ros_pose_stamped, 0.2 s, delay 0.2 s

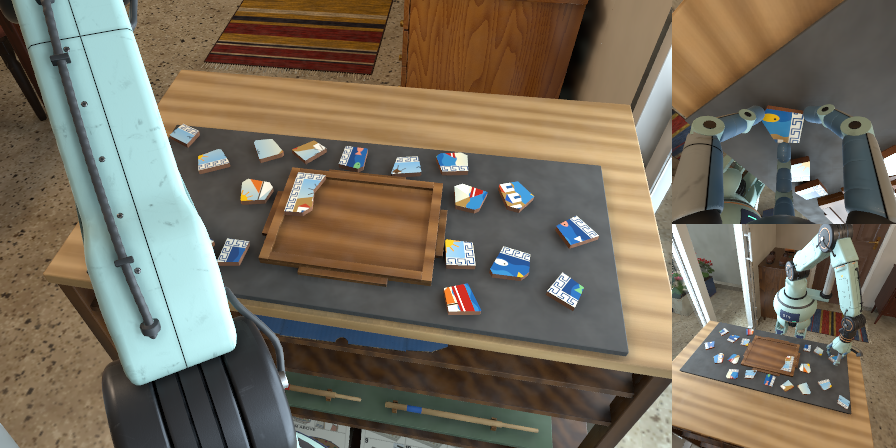R 352 344 33, 0 0 -100, 53 -85 0, 52, tips 0 -34 147, 29 17 147, -30 17 147. Base. Camera -160 -170 718, 63 22 -75, 28 -96 -5
pose: {position: {x: 0.3522, y: 0.3439, z: 0.0329}, orientation: {x: -0.961, y: -0.277, z: 0.002, w: 0.001}}
gripper: {position: 0.0521}
thumb: {thumb_x: 0.0000, thumb_y: -0.0339, thumb_z: 0.1469}
index: {index_x: 0.0291, index_y: 0.0168, index_z: 0.1469}
middle: {middle_x: -0.0299, middle_y: 0.0173, middle_z: 0.1472}
base: {forward: 0.0000, left: 0.0000, turn_left: 0.000}

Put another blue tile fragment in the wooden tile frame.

pose: {position: {x: 0.3523, y: 0.3439, z: 0.0325}, orientation: {x: -0.961, y: -0.277, z: 0.002, w: 0.001}}
gripper: {position: 0.0269}
thumb: {thumb_x: 0.0000, thumb_y: -0.0268, thumb_z: 0.1449}
index: {index_x: 0.0216, index_y: 0.0128, index_z: 0.1444}
middle: {middle_x: -0.0208, middle_y: 0.0121, middle_z: 0.1442}
